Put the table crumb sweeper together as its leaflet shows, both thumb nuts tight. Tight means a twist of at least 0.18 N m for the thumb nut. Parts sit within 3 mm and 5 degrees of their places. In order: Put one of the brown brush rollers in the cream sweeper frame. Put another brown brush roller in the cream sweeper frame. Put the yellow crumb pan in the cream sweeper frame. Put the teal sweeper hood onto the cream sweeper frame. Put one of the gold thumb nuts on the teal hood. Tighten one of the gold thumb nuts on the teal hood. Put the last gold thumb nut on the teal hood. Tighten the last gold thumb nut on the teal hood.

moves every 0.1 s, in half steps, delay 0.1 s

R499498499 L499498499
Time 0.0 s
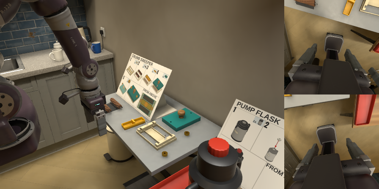C527 R453616406499600499559500419094e432495386 L433612470500600500558500419094e396497456

B503500500
B512500498
B524500496
B536499495
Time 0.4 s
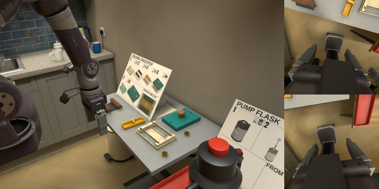C527 R456616408500600500558500419094e436495389 L436611472500600500558500418094e400497459

B547499494
B555499492
B560499491
B563499491
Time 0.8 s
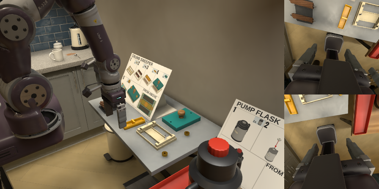C527 R475616419499600499557500418094e454495399 L457612484500600499556500417094e420498470

B563499491
B560499491
B555498492
B548499494
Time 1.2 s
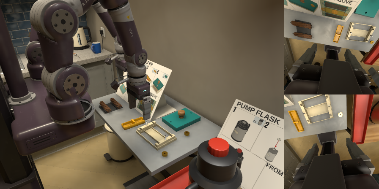C527 R495616430499600499555500416094e470495409 L477612495500600499554500416094e437497480

B538499495
B527500496
B514500498
hold
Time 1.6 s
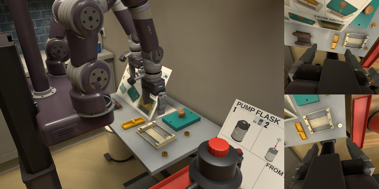C527 R507616436499600499554500416094e485495417 L491612501499600499553500415094e453497489

hold
R496498498
hold
hold
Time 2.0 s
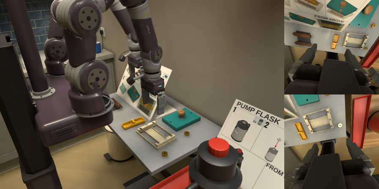C527 R506616436499600499554500416094e485495417 L490612501500600500553500415094e453497489

hold
hold
hold
R521506502500500500470 L481514512500518500460
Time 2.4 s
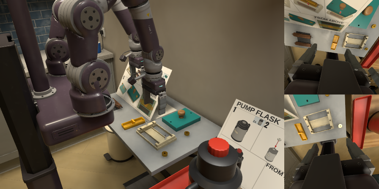C527 R507616436499600499554500416094e485495417 L491612501500600499553500415094e453497489

R549514509 L468532530500536500460
R579524515500500500500 L456548543500550500460
R597528517 L450554549501558499483
R608532517500498497500 L446556550501562499500
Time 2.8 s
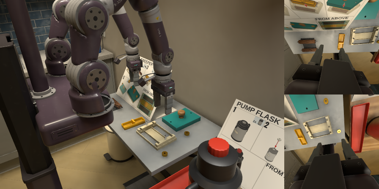C527 R519620438498600500554500416064e492499419 L484619508500600499528499404044e454500494

R611532517 L444556549501562499500
R608530517 L441554549503562500500
R603528517 L443556550503562500500
R589526514502498496500 L443556550503562500500
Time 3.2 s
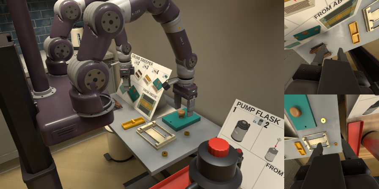C527 R541627442498600499555500416064e506510423 L473631518500600499484499401044e454507505

R576522512 L444556549503562500500
R559516508 L446554550503562500500
R544510506 L444554549501560501500
R524504502 L446552547501556501500
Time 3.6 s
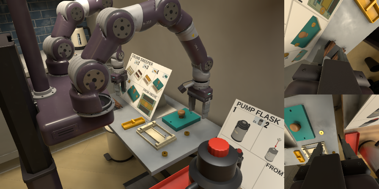C527 R557632445499600500555500417064e517521424 L460645530500600499438499421044e450520521

Re506506503 L453546543501552499500e471546546
L465534535501540499500e473534533
L475522523501530499500e478526520
R499498499e501502501 L488510514501516499500e487514509
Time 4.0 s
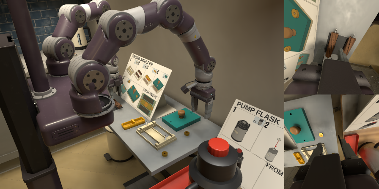C527 R558632445500600500555500417064e517521424 L453653537500600500419500441044e447526528

Re501504501 Le493506501
hold
hold
hold
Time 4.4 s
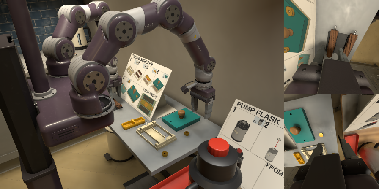C527 R558632445500600500555500417064e517522424 L452654538500600500416500445044e445528529

hold
hold
hold
L497496497
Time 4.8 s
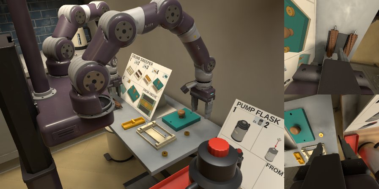C527 R558632445500600500555500417064e517522424 L452654538500600500416500445044e445528529

R497498497
hold
hold
hold
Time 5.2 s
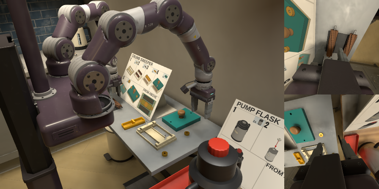C527 R558632445500600500555500417064e517521424 L452654538500600500416500445044e445527529

L497514500
L497532500500502500500
Re500502500 L499542501e512542522
L499544501500502500500e513542520
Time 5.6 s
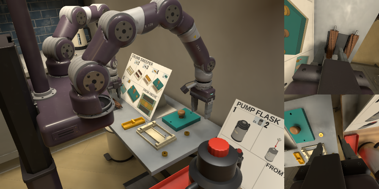C527 R558632445500600500555500417064e517521424 L452658538500600500416500446044e446531530

L497538500e511538515
L497526497
L499510499
hold
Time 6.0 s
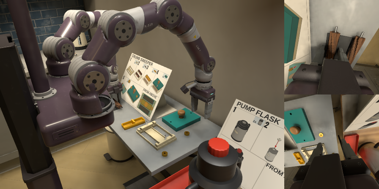C527 R558632445500600500555500417064e517522424 L451665538500600500416500446044e447538533

L499498499
hold
L499500499500500500473
hold
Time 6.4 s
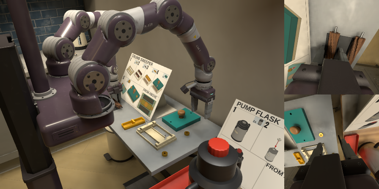C527 R558632445500600500555500417064e517522424 L451666538500600500416500446027e448539534

L499498499
hold
L499494499
L502470496
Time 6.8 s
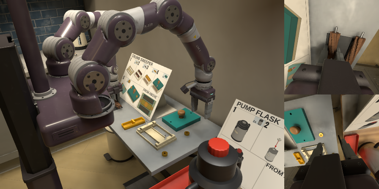C527 R558632445500600500555500417064e517522424 L451665538500600500416500446026e447539533

L508446488
L529442460
Re503502503 L551454434e542460434
L567472416e557476423
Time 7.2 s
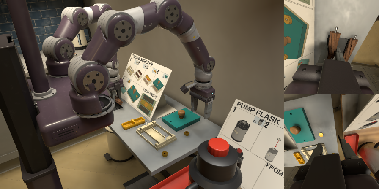C527 R558632445500600500555500417064e517522424 L457655531500600501416501446026e452529525

Re503502503 L576486408e557490412
L580490407499498499500e558494409
L581488411499496499500e550492407
L583484413497496500500e545492410
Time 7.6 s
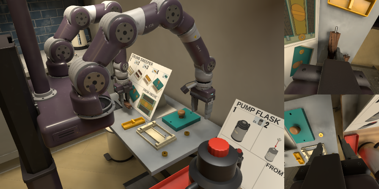C527 R558632445500600500555500417064e517521424 L470653515500600501416501445026e462527513

L583484413499494501500
L586486413
L583494410500496500500
L580500407
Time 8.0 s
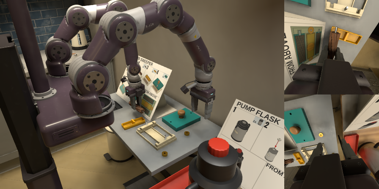C527 R558632445500600500555500417064e517521424 L490651495499600501418500442026e473526490

L579502408
L580504410497500497500
L577506413
L570506419
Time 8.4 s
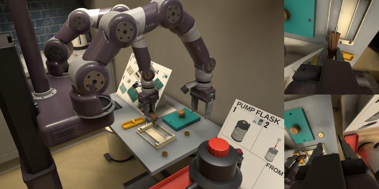C527 R558632445500600500555500417064e517521424 L507652476500600501419500442026e478531476

L560506429
L549506444
L536504459
L518500478
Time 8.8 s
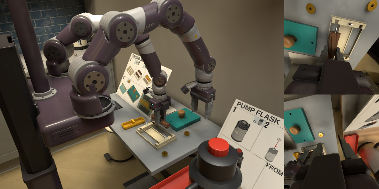C527 R558632445500600500555500417064e517521424 L517653464500600500419500442026e481536468

hold
L499498499
hold
hold
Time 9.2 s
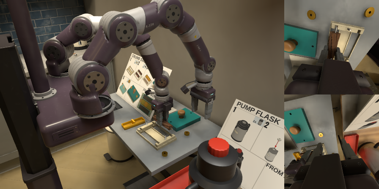C527 R558632445500600500555500417064e517521424 L518653463500600500419500442026e481537467

hold
hold
hold
L497498503
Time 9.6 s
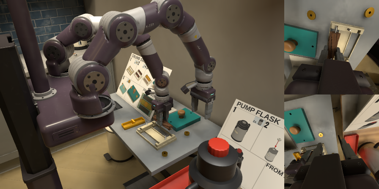C527 R558632445500600500555500417064e517521424 L518653463500600500419500442026e481537467

hold
hold
hold
L494514503506500495500
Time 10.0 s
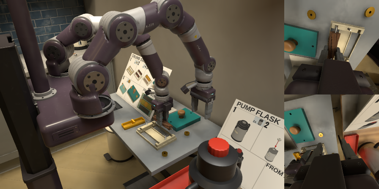C527 R558632445500600500555500417064e517521424 L518653464500600500419500442026e481537467

L490530504507500490500
L489542502505500490500
L493542501
L494536500
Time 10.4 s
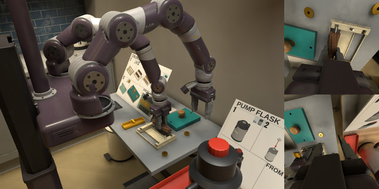C527 R558632445500600500555500417064e517521424 L517661464505600504419506442026e482542466

L497526500
L497516500
hold
hold
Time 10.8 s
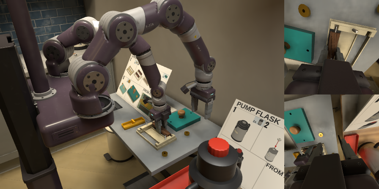C527 R558632445500600500555500417064e517521424 L517664464505600505419507442026e483545465

L497498500
L499492499497500497500
L499488499
L499488499499498499500
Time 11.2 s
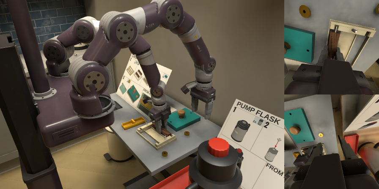C527 R558632445500600500555500417064e517521424 L517663464506600503419507442026e482544466

hold
hold
hold
hold
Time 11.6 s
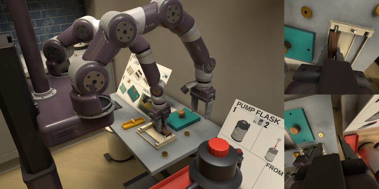C527 R558632445500600500555500417064e517521424 L517663464506600503419507441026e482543466

hold
L497502500499502499500
L497506500494502497500
L499508501
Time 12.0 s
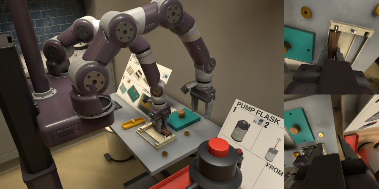C527 R558632445500600500555500417064e517521424 L517664463507600502419507442026e482544466

L499508501494500497500
L499506501497500497500
hold
L497498500
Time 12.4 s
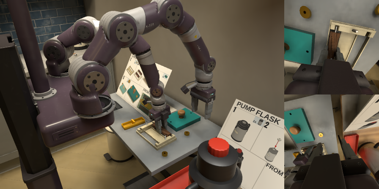C527 R558632445500600500555500417064e517521424 L517665464509600499419507442026e483545467

hold
hold
hold
L497498500500500500518
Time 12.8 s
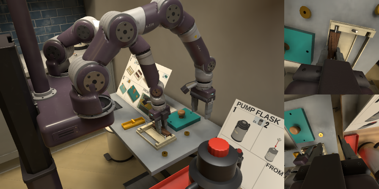C527 R558632445500600500555500417064e517521424 L517665464509600500419507442026e483545467

hold
hold
hold
L497484500
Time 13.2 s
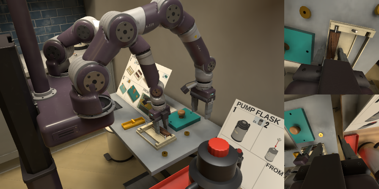C527 R558632445500600500555500417064e517521424 L517665464509600500419507442044e483545467

L496458501
L482438513
L456432535500502503500
L427448556500502506500
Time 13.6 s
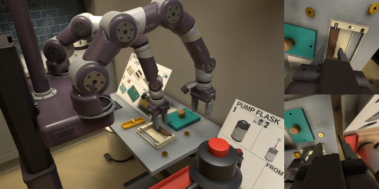C527 R558632445500600500555500417064e517521424 L513654467508600499418506442044e479534469

L408474571501502507500
L396494579502502509500
L392500581501502510500
L391502582500502508500
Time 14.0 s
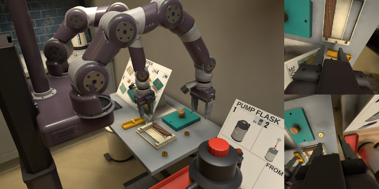C527 R558632445500600500555500417064e517521424 L494651482503600500417503444044e474526481

L393502582501502507500
L393502582
L393504582500502503500
L396506582
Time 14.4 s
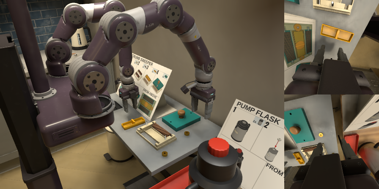C527 R558632445500600500555500417064e517521424 L472652499501600500416500445044e467525498

L398508584
L399506582
L401506578
L409504573
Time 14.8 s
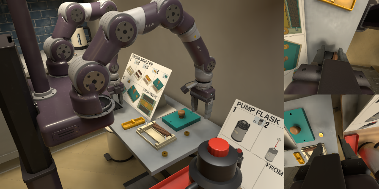C527 R558632445500600500555500417064e517521424 L452653516501600499416500445044e452526518

L421504562503502503500
L437502550
L453500538
L469500526
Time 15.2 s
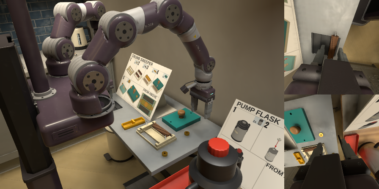C527 R558632445500600500555500417064e517521424 L439654526500600499416500446044e441527527

L484500512
hold
hold
hold
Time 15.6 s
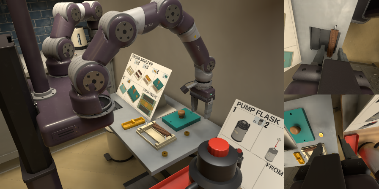C527 R558632445500600500555500417064e517521424 L437654529500600500416500446044e436527530

hold
hold
hold
L500498497
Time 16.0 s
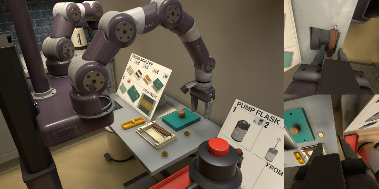C527 R558632445500600500555500417064e517521424 L437654529500600500416500446044e437527529

hold
hold
hold
L499516499
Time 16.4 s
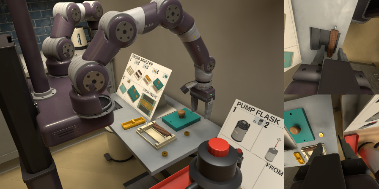C527 R558632445500600500555500417064e517521424 L437654529500600500416499446044e437527529

L497532497
L497542497
L499542499501500499500
L499536499
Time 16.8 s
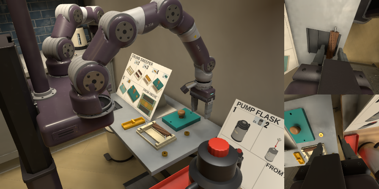C527 R558632445500600500555500417064e517521424 L437661528499600499416499446044e438533531

L499524499
L499512499
hold
hold
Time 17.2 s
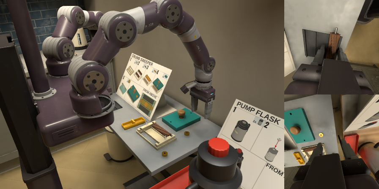C527 R558632445500600500555500417064e517521424 L437666528500600500416500446044e438539533

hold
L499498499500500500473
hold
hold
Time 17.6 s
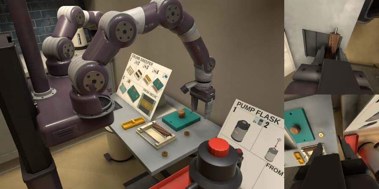C527 R558632445500600500555500417064e517521424 L437666528500600500416500446026e438539533

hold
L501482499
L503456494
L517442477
